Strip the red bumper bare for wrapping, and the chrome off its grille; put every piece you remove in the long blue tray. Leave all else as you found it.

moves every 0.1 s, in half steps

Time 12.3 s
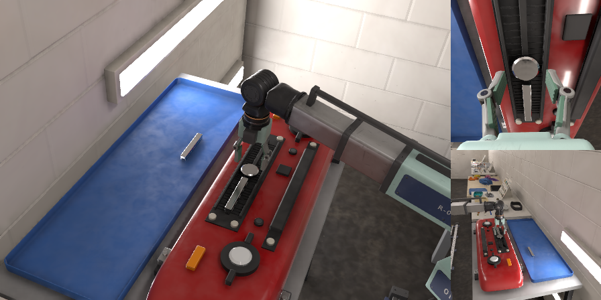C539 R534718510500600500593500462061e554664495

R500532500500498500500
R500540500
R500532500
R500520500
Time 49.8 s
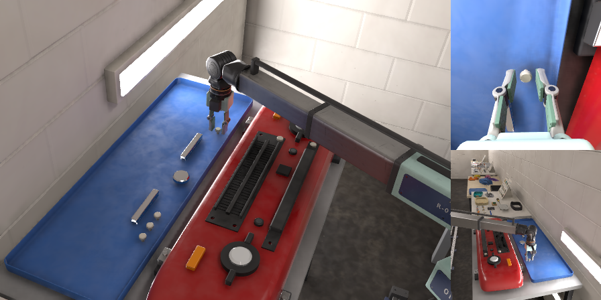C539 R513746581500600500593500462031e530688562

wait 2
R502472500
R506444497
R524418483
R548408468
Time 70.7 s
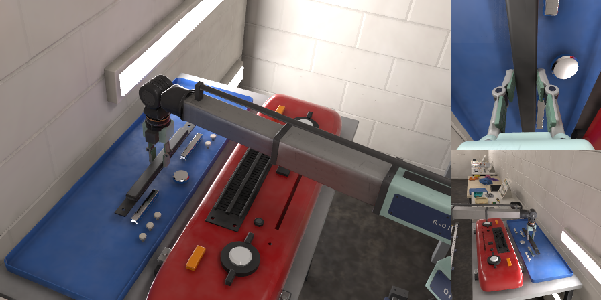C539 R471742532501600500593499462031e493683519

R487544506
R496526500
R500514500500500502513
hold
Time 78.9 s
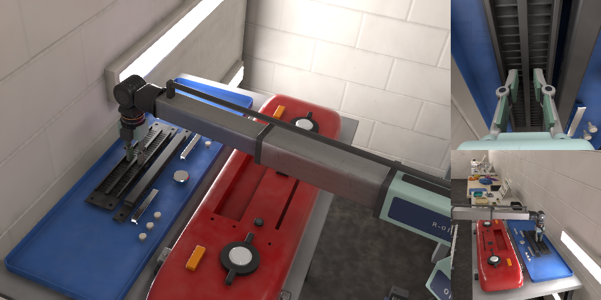C539 R453745540500600500593500462024e475688527

R516450502
R553438505
R590444509500500500503
R620456511
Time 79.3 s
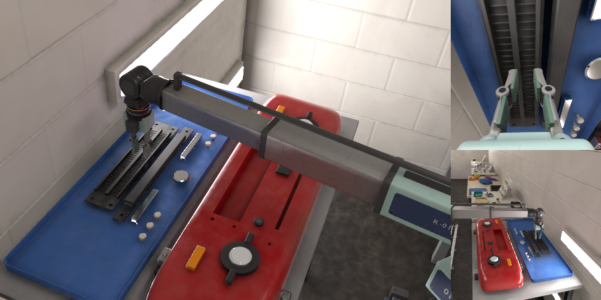C539 R458738540500600500593500462024e481680527

R633464514
R635468515
R637470515
R637472515
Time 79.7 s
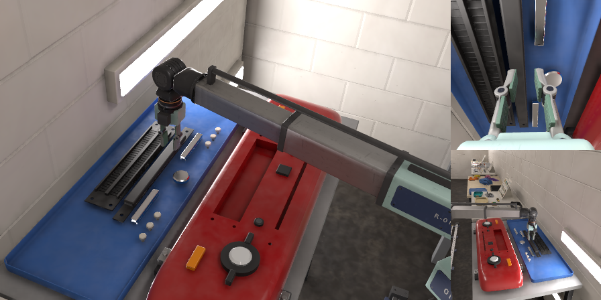C539 R481732543500600500593500462027e502675528

R637472513
R637474515
R637474513
R637476515
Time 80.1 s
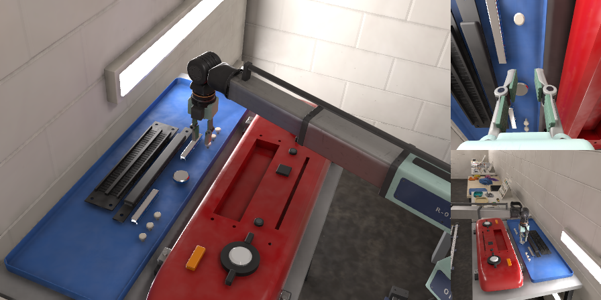C539 R504727545500600500593500462027e523672529

R637476513
R637478515
R639480515
R637480515
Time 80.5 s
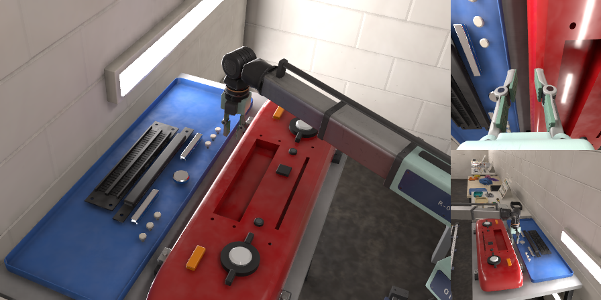C539 R526723547500600500593500462027e544668530

R637480515
R639482515
R639484513
R639488513
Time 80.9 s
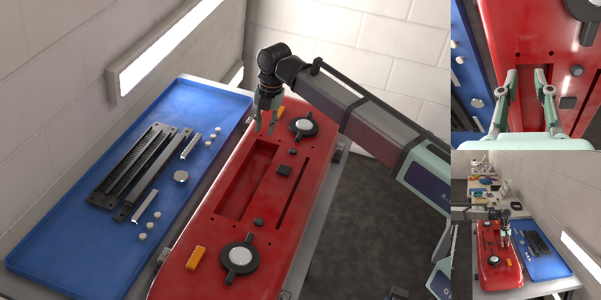C539 R549720550500600500593500462027e565666531

R635492513
R619502513
R594508510
R557510505
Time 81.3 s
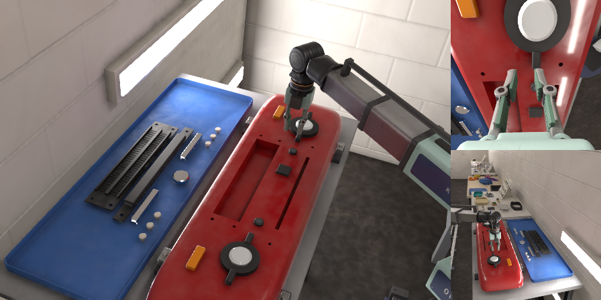C539 R569720552499600500593500462027e583666532

R529506502
hold
hold
hold
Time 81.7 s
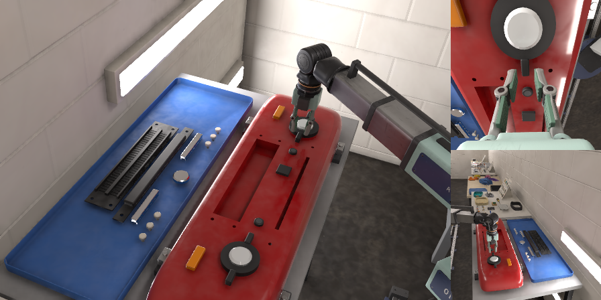C539 R573721552500600500593500462027e587666532

hold
R498520500
R500538500
R500546500
R500538500
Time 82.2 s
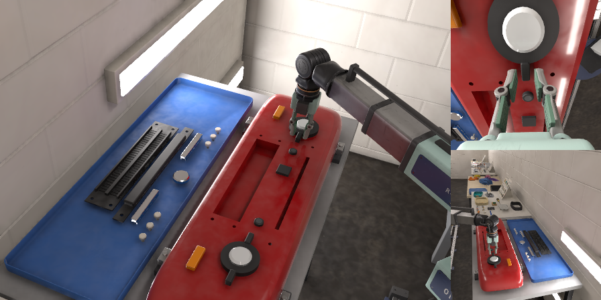C539 R572725552500600500593500462027e586670532

R500522500
hold
hold
R500500500500500500473
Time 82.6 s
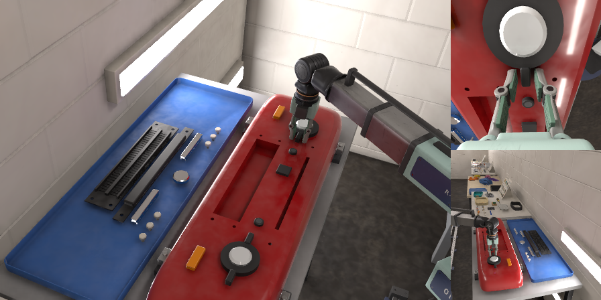C539 R572728552500600500593500462027e586673532

hold
hold
hold
hold
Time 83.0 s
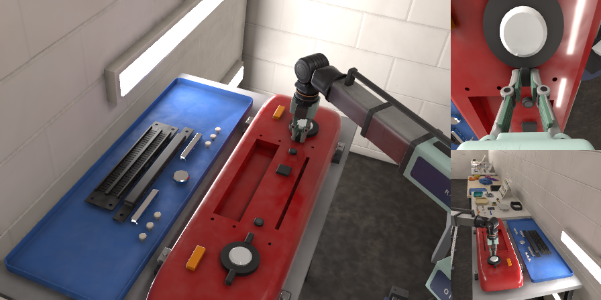C539 R572728552500600500593500462013e586673532

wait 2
R500492500
R500480500
R500452500
R500432500
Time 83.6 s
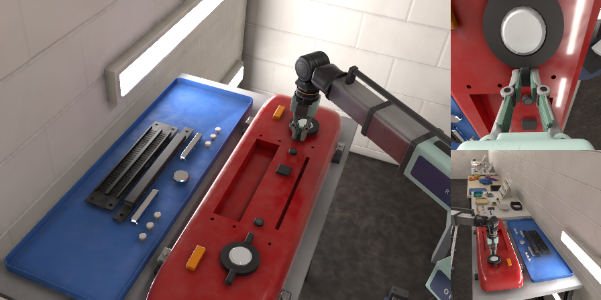C539 R572725552500600500593500462013e586670532

R500444500
R500466500
hold
hold
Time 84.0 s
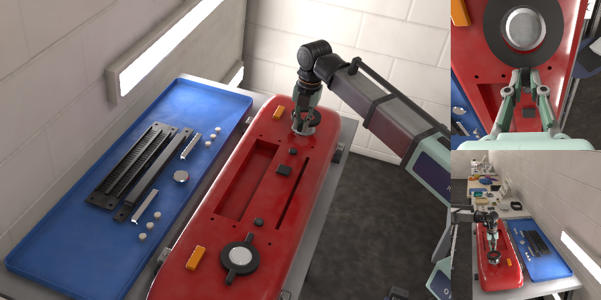C539 R572718552500600500593500462013e586664532

hold
hold
R471496514
R441492528
R405494546
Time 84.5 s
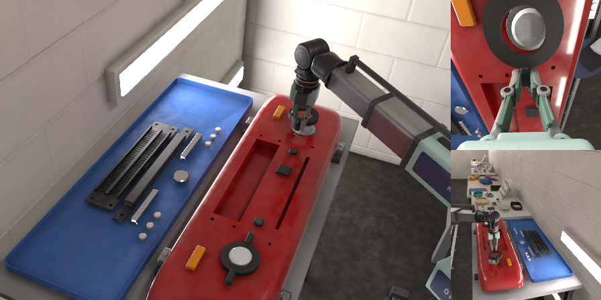C539 R569717554500600500593500462013e583664533

R386502557
R375510562
R369516565
R369520565
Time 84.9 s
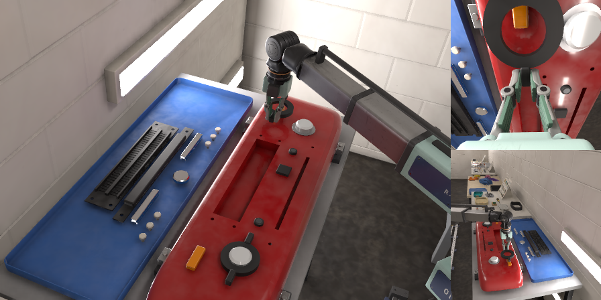C539 R553718562500600499593499462013e565664544

R369522563
R371528563
R371530563
R373534562
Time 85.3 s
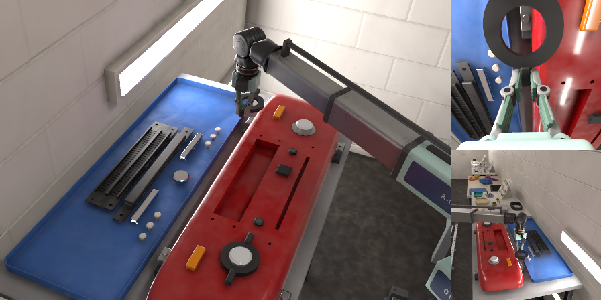C539 R531722572500600499593499462013e545668555

R373538562
R375546560
R377554562
R382564559
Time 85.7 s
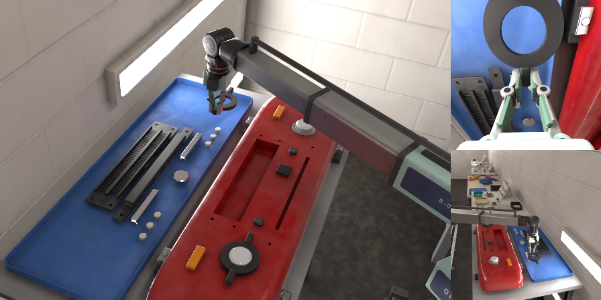C539 R508730584500600499593499462013e525674566

R392574554
R416580541
R443576527
R470564514
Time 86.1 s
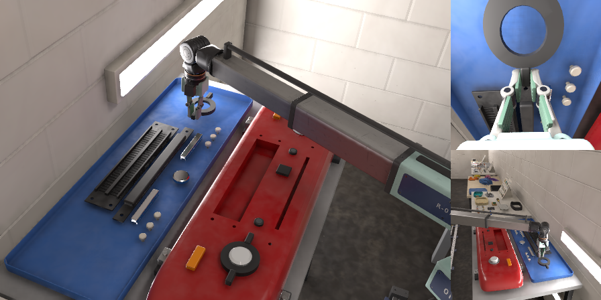C539 R493742591500600499593499462013e510685574

R487546506
R496528502
R500514500500500500514
R500506500
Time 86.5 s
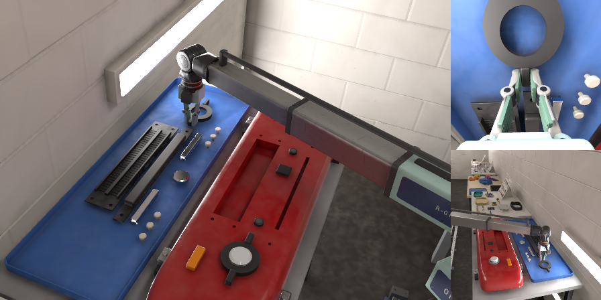C539 R491748592500600500593500462013e509690574

hold
hold
hold
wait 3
R502472500
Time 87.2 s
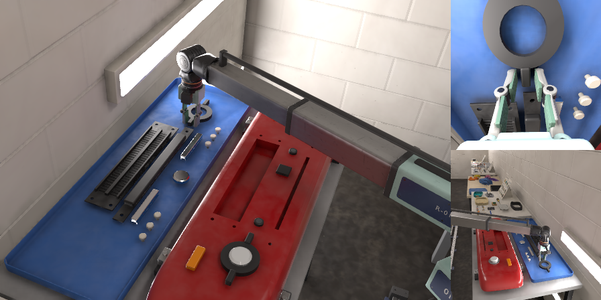C539 R491748592500600500593500462027e509691575

R508444497
R535420490
R566416480500500500538
R595426472
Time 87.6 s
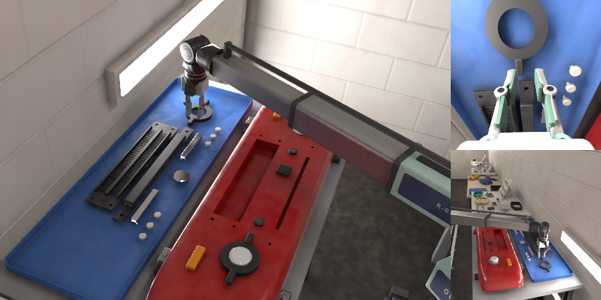C539 R495738591500600500593500462027e513681573

R613436468
R621448465
R624454464
R624462462
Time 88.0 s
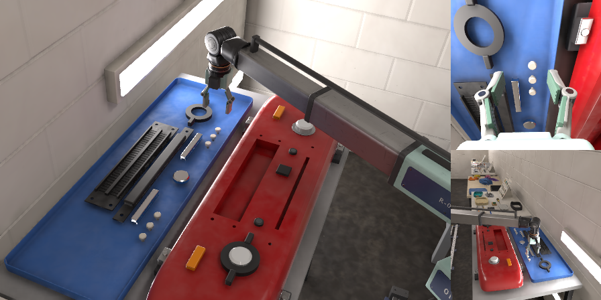C539 R514729585500600500593500462065e531673567

R626466464
R626468462
R628470462
R630474461
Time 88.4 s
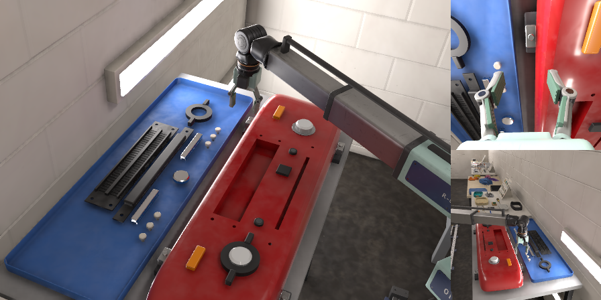C539 R532724580500600500593500462065e550668560

R630476461
R630478461
R630482461
R630488461
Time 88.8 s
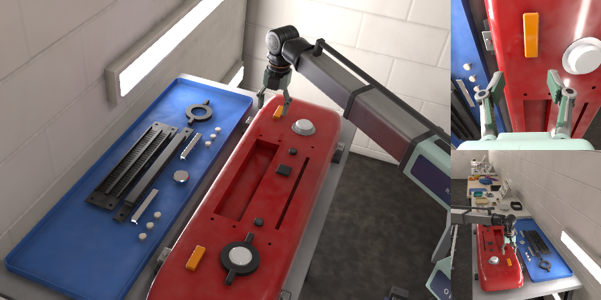C539 R556719573500600500593500462065e570665553

R626494462
R611502468
R588510475
R553512485
